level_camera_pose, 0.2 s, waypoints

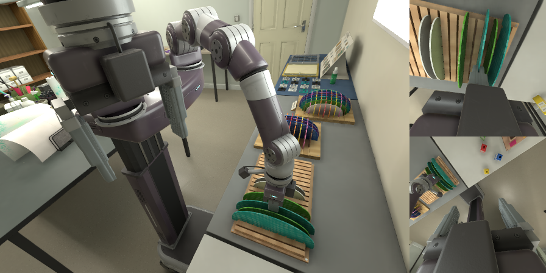R -95 137 189, 0 100 1, -75 0 -66, 94. L 141 523 341, 0 100 0, -45 1 -89, 2. Base. Camera 613, -8 58 81, 99 13 0
R476534297500600501425500434094 L535631335500600500455501411002 B500500500

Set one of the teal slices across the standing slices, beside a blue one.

L535631335501600500455500411000 B500499500
